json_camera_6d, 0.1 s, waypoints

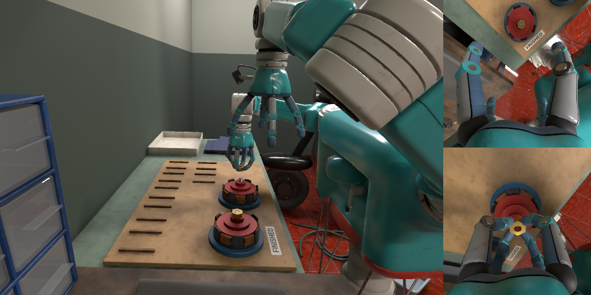R 63 65 889, -2 95 30, 92 13 -36, 20, tips 0 -17 122, 18 0 122, 0 17 122, -16 0 122. L 93 -34 541, -2 95 31, 3 -30 95, 126, tips 0 73 123, 73 0 123, 0 -73 123, -73 0 123. Base. Camera 1223, 2 -95 -31
{"right": {"position": [0.063, 0.065, 0.889], "rotation": [0.383, -0.273, 0.882, 0.923, 0.135, -0.359], "gripper": 0.020, "thumb": [0.000, -0.017, 0.122], "index": [0.018, 0.000, 0.122], "middle": [0.000, 0.017, 0.122], "ring": [-0.016, 0.000, 0.122]}, "left": {"position": [0.093, -0.034, 0.541], "rotation": [-0.999, -0.029, 0.017, 0.026, -0.305, 0.952], "gripper": 0.126, "thumb": [0.000, 0.073, 0.123], "index": [0.073, 0.000, 0.123], "middle": [0.000, -0.073, 0.123], "ring": [-0.073, 0.000, 0.123]}, "base": [0.000, 0.000, 0.000]}

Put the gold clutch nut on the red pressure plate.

{"right": {"position": [0.065, 0.069, 0.879], "rotation": [0.364, -0.277, 0.890, 0.931, 0.129, -0.341], "gripper": 0.006, "thumb": [0.000, 0.012, 0.100], "index": [-0.021, 0.000, 0.088], "middle": [0.000, -0.022, 0.087], "ring": [0.024, 0.000, 0.086]}, "left": {"position": [0.092, -0.033, 0.541], "rotation": [-0.999, -0.030, 0.017, 0.026, -0.305, 0.952], "gripper": 0.126, "thumb": [0.000, 0.073, 0.123], "index": [0.073, 0.000, 0.123], "middle": [0.000, -0.073, 0.123], "ring": [-0.073, 0.000, 0.123]}, "base": [0.000, 0.000, 0.000]}
